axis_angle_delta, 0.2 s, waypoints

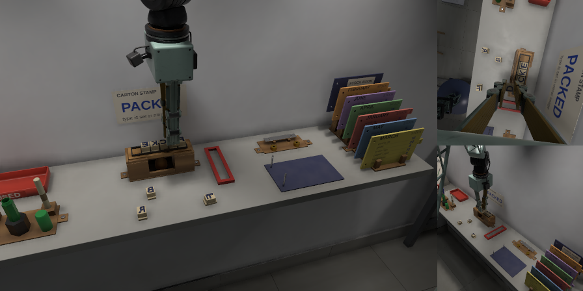R 496 -600 143, 3 -2 -100, 6 -100 2, 23. Camera 579 67 578, -24 -78 -58, -96 28 2

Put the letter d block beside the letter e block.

position: 8.3 -3.1 0.8; rotation: -0.27 -0.62 -0.73 3.9; gripper: 0.0
